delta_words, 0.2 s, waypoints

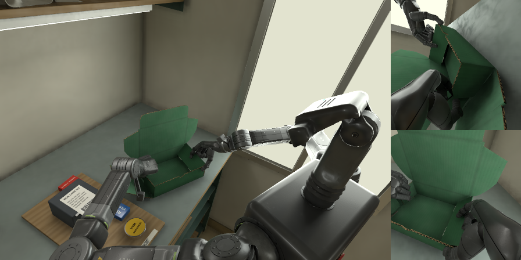R 108 702 741, -41 86 -30, -59 0 81, 47, tips 14 4 123, 14 89 124, 6 43 74, -10 40 66, -22 39 60. L -109 739 676, -30 84 45, -83 1 -56, 0, tips 18 -37 105, 19 -51 108, 7 -45 63, -10 -43 56, -22 -42 50. Base. Camera 1621, 8 58 81, 99 -14 0

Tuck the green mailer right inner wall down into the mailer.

R right 3 up 3 away 5 tipnear 5 tipleft 7 close 1t500500500i499500500m501501500r500500500l500500500 L left 2 down 13 near 1 tipnear 1t503476484i506522481m500500500r500500500l500500500 B500500500
